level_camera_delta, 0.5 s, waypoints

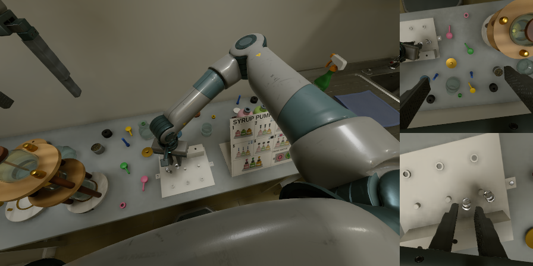R -110 614 259, 0 100 0, -99 0 13, 28. L -353 210 246, 0 100 0, -97 0 -26, 128. Base. Head -15 55. Camera 1490, 0 82 57, 100 0 0

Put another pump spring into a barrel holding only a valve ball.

R500542501 L500500500 B500500500 E500500
